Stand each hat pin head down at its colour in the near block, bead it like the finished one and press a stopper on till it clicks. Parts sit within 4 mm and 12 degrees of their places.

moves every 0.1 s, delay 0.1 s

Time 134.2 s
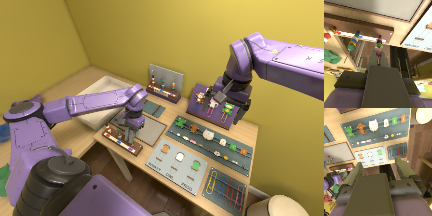C547 R550595328500600500585500448094e581528251 L463644330478590463586500450012e399587315

L500502499
hold
hold
hold
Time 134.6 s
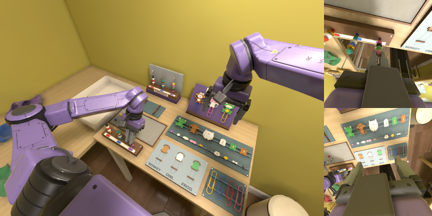C547 R550595328500600500585500448094e581528251 L463646330478591464586500450012e399589315

L500500500500500500510
hold
hold
hold
L504499506
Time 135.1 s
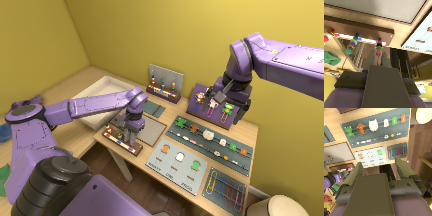C547 R550595328500600500585500448094e581528251 L463646330478591464586500450022e399589315

L510497516
L511497529
L504500540
L491506547
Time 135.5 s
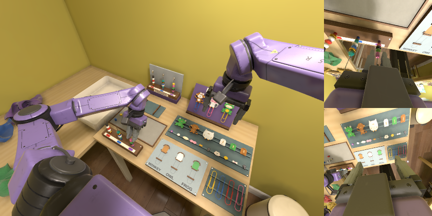C547 R550595328500600500585500448094e581528251 L466646335479591464586500450022e403591318

L477511550
L468513550
L464514550
L464515550
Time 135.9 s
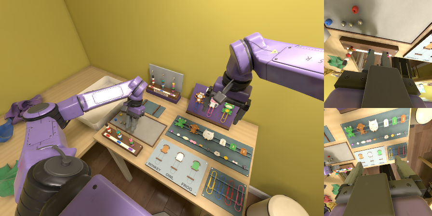C547 R550595328500600500585500448094e581528251 L460649352479590463586500450022e406592320

L465516550
L465515550
L465515549
L468513544
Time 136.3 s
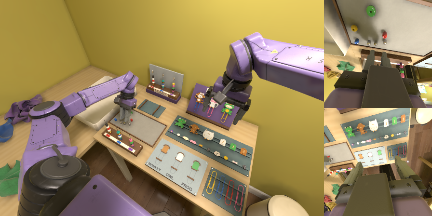C547 R550595328500600500585500448094e581528251 L447654369479590463587500450022e409592323

L475511534
L484507522
L492503511
hold
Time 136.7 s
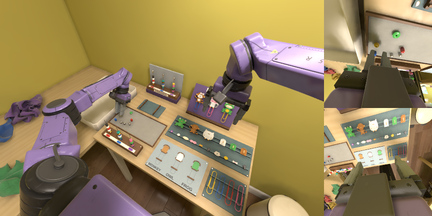C547 R550595328500600500585500448094e581528251 L438658382479590463587500450022e416594327

hold
hold
hold
L500507500
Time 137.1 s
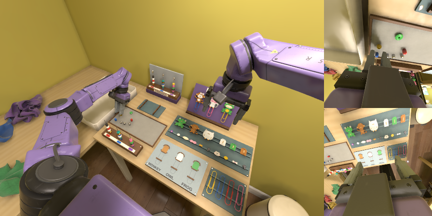C547 R550595328500600500585500448094e581528251 L437658383479591464586500450022e417594327

L500513500
L500517499
L500515499
L500510499
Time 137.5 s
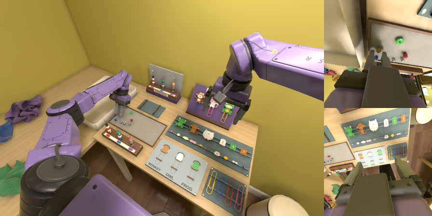C547 R550595328500600500585500448094e581528251 L437662383478591464586500450022e417595327

hold
hold
hold
L500500500500500500490
hold
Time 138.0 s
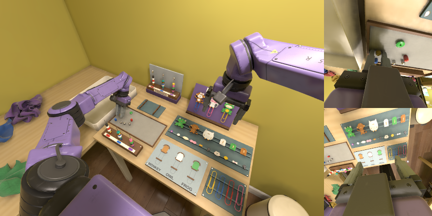C547 R550595328500600500585500448094e581528251 L437664383478591464586500450022e418596327

hold
hold
L501498499
L503488496500500500495
L506475492
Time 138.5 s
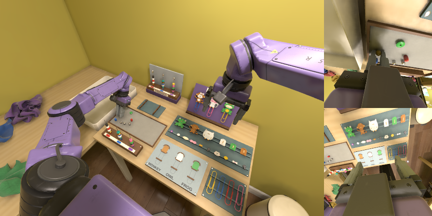C547 R550595328500600500585500448094e581528251 L437664383478591464586500450015e418596327

L510460486
L513450482
L515445478
L516445476
